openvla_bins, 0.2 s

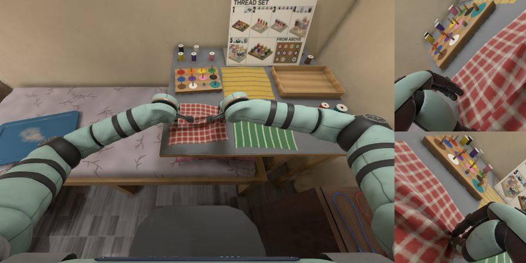R 102 -57 635, 1 53 85, -1 -85 53, 0, tips 14 41 101, 18 51 106, 2 45 104. L -87 -55 643, 0 53 85, 1 85 -53, 59, tips 13 -5 105, 18 -76 106, 4 -78 105. Base. Head 0 50. Camera 544, 0 -53 -85

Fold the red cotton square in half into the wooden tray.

128 128 128 128 128 128 0 128 128 128 128 128 128 128 128 128 129 129 130 128 128 128 204 128 132 128 128 126 128 128 127 128 128 128 128 128 128
